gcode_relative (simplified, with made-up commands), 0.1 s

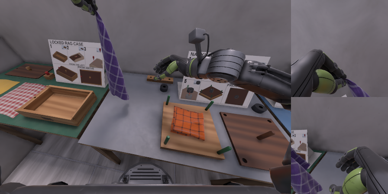R 443 -44 270, 13 75 -64, 99 -10 9, 40, tips 15 19 124, 21 74 126, 4 74 125, -13 75 122, -28 77 110. L 473 158 471, 70 -12 -70, -69 12 -71, 0, tips 14 -39 125, 21 -50 125, 4 -45 124, -12 -47 122, -27 -49 110. Base. Head 0 48. Camera 97 4 503, 67 0 -74, 0 -100 0

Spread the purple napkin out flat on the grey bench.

T1 G91 G1 X3.6 Y6.2 Z-3.2 A1.0 B0.4 C1.0 S39.7
T1 M100 (thumb) -0.1 1.2 0.0
T1 M100 (ring) 0.0 -1.8 0.0
T1 M100 (little) -0.1 -1.8 0.0
T2 G91 G1 X-0.5 Y0.1 Z0.7 A0.0 B-0.1 C-1.5 S0.0
